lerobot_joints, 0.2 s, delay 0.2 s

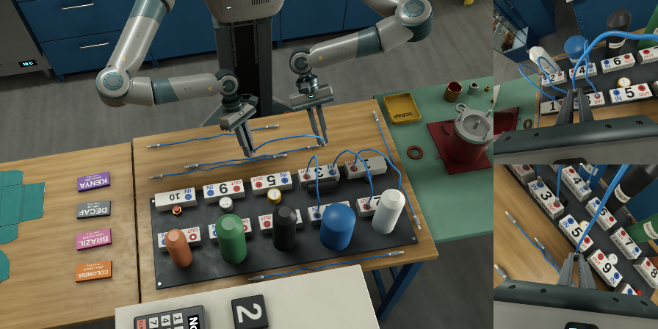R joints 75 35 -100 127 39 -76 57, 550 -78 923, 46 17 -87, 64 -74 19, 12. L joints 93 31 -109 125 45 -90 96, 618 149 1021, 61 16 -78, 0 -98 -20, 11. Torso joints 793. Base. Camera 1499 -174 2326, -54 5 -84, 16 99 -5
{"right_j1.pos": 74.6, "right_j2.pos": 34.6, "right_j3.pos": -100.4, "right_j4.pos": 127.0, "right_j5.pos": 38.9, "right_j6.pos": -76.1, "right_j7.pos": 57.1, "right_grip.pos": 9, "left_j1.pos": 93.0, "left_j2.pos": 31.0, "left_j3.pos": -108.7, "left_j4.pos": 125.4, "left_j5.pos": 45.5, "left_j6.pos": -89.8, "left_j7.pos": 96.5, "left_grip.pos": 8, "t1.pos": 793.5, "forward.pos": 0.0, "left.pos": 0.0, "turn_left.pos": 0.0}

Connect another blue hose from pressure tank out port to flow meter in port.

{"right_j1.pos": 67.9, "right_j2.pos": 31.3, "right_j3.pos": -97.0, "right_j4.pos": 123.8, "right_j5.pos": 23.7, "right_j6.pos": -73.4, "right_j7.pos": 69.0, "right_grip.pos": 0, "left_j1.pos": 85.2, "left_j2.pos": 30.7, "left_j3.pos": -109.3, "left_j4.pos": 115.9, "left_j5.pos": 28.7, "left_j6.pos": -87.9, "left_j7.pos": 109.9, "left_grip.pos": 0, "t1.pos": 794.2, "forward.pos": 0.0, "left.pos": 0.0, "turn_left.pos": 0.0}
